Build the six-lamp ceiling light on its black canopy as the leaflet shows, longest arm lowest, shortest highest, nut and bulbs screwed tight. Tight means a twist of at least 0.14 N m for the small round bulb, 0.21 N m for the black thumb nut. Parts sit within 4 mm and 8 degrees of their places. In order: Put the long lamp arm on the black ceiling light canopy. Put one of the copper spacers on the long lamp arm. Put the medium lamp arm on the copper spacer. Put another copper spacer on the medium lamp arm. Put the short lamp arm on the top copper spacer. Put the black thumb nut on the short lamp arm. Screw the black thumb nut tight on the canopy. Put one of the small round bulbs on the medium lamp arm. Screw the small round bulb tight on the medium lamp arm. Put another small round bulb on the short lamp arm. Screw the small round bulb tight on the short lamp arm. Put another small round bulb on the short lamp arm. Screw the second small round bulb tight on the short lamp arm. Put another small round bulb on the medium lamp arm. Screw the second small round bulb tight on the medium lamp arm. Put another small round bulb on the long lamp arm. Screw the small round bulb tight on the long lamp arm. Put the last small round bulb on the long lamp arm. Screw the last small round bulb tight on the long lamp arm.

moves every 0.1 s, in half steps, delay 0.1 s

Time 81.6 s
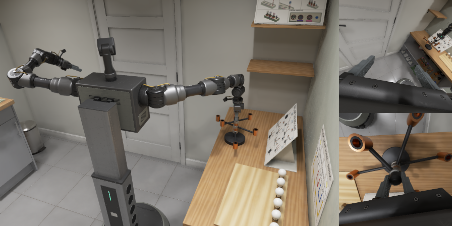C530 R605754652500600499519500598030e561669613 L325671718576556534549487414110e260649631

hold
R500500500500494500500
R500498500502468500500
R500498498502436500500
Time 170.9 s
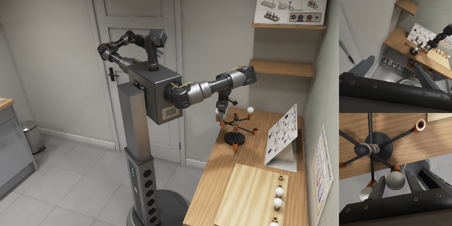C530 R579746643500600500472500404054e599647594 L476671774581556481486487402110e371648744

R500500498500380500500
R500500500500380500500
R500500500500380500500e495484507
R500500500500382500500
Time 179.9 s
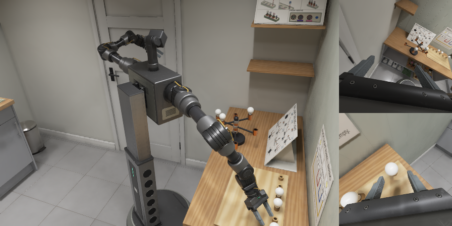C530 R602777459542575449423500436063e542668481 L476671774581556481486487402110e371648745

R507504497500498498500
R518510491e530500512
R530522483e560502526
R539532479498498500500e578510537
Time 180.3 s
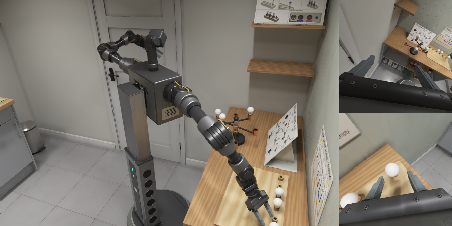C530 R604777458543575449423501436063e545668482 L475671774581556481486487402110e371648745

R537538475e579520543
R527538475500498500500
R516528483
R506514491
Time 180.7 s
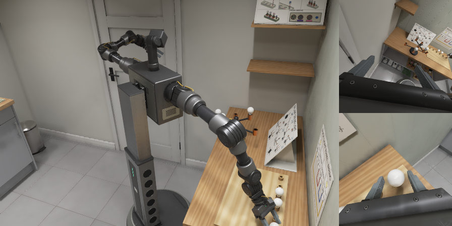C530 R611785453544574449424500435063e561672491 L476671774581556481486487402110e371648745

hold
hold
hold
R502500500500500500475
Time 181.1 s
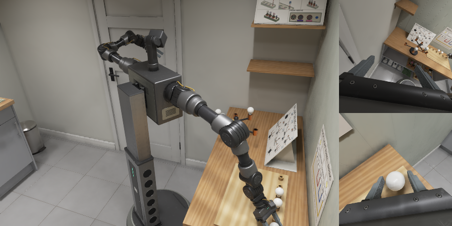C530 R612787452544574450424500435063e563673493 L476671774581556481486487402110e371648745

hold
hold
hold
hold
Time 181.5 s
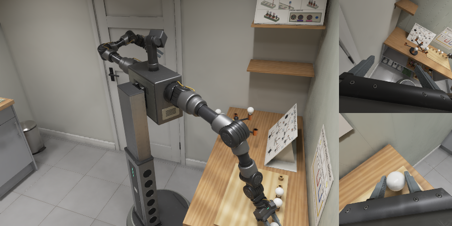C530 R612787452544574450424500435044e564674493 L476671774581556481486487402110e371648745

hold
hold
R500500500500500500494
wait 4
R498486500
R499470504
R500450520500496500500e451462466 Le500500498
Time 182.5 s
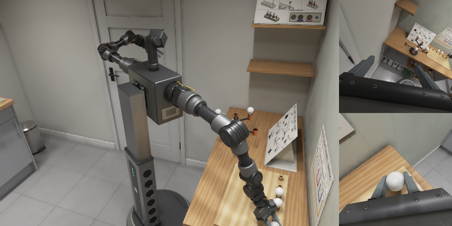C530 R612785452544574449424500435043e562673493 L476671774581556481486487402110e371648744

R503438547500488500500e449454466
R509442583500478500500e456458473
R515460613500472500500e474474485
R517476625500470500500
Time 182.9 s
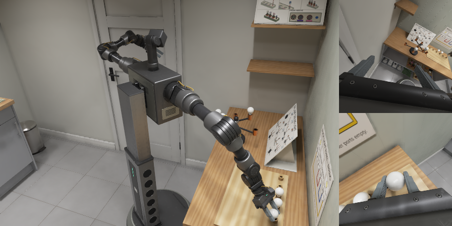C530 R613774465549574454432500427043e552664486 L476671774581556481486487402110e371648744

R519478628502470500500
R521478626502468500500
R523476626500468500500
R528476623500468498500
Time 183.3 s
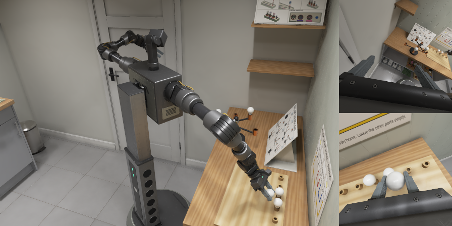C530 R617769492558575467450500413043e551662485 L476671774581556481486487402110e371647744

R532476624502468498500
R536474623502470500500
R538474623500468500500
R536476621500470500500
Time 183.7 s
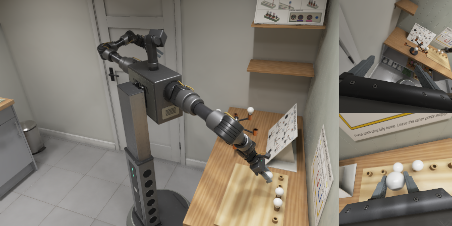C530 R624763518564574481471500404043e556664488 L476671774581556481486487402110e371647744

R531476628500470500500
R523476624500470500500
R519478626500470500500
R515478627502472500500
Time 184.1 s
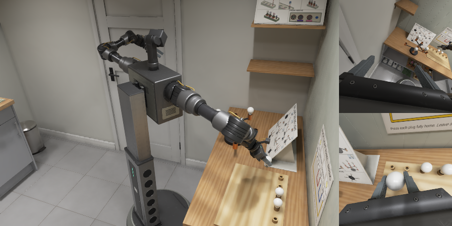C530 R629758545567574496493500400043e565668494 L476671774581556481486487402110e371647744

R508478628502472500500
R500476628500472500500
R494476629500472500500
R486476626500472500500
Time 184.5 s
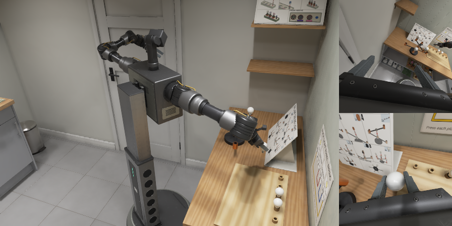C530 R630753572566574510514501401043e576673504 L476671774581556481486487402110e371647744

R480476627500470500500e558504572
R476476626500470500500e558498578
R475474623500470500500e550502583
R471474623500470502500e547500584
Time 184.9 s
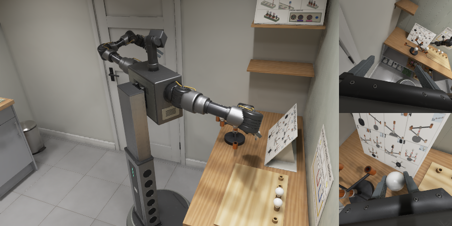C530 R626748599563574524535501406043e588674519 L476671774581556481487487402110e371648744

R472480617500472502500
R488498585500482500500
R506516546500492500500
R513516519
